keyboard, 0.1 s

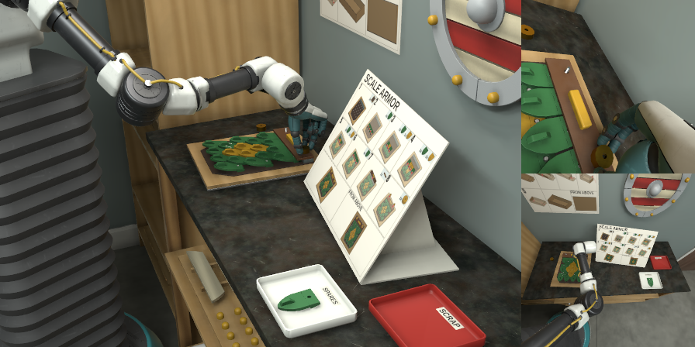R 76 698 1556, 0 100 0, 56 0 83, 23, tips 13 27 124, 24 65 126, 6 65 126, -10 43 56, -22 42 51. Base. Camera 748, -2 44 90, 100 4 0

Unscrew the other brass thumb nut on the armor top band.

> a1 e8 z11 index 0 2 0 middle 0 3 0 ring 0 -1 2 little 0 0 1
